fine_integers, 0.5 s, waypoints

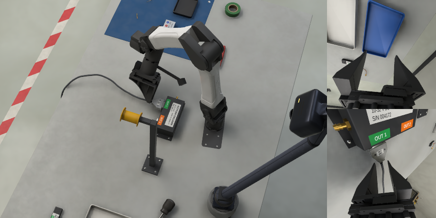R 302 -343 32, 21 58 -79, 12 78 61, 32. L 396 296 111, 1 -2 -100, 8 100 -1, 75. Camera 146 638 1742, 5 -48 -87, -99 -16 3
30181,-34261,3155,2686,28095,9414,3195,39568,29596,11130,1253,31276,-237,7500

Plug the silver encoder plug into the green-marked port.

30324,-34691,3731,2570,28044,9366,3643,39567,29590,11131,1255,31276,-237,7500
